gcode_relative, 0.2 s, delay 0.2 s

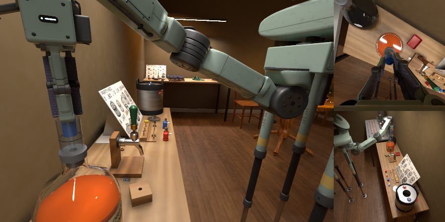R 834 149 327, 0 0 -100, 25 -97 0, 20. Base. Camera 737 431 403, -24 -93 -29, -97 24 3

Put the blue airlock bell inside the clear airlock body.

G91 G1 X0.0 Y0.0 Z0.0 A0.0 B0.0 C0.0 S34.1
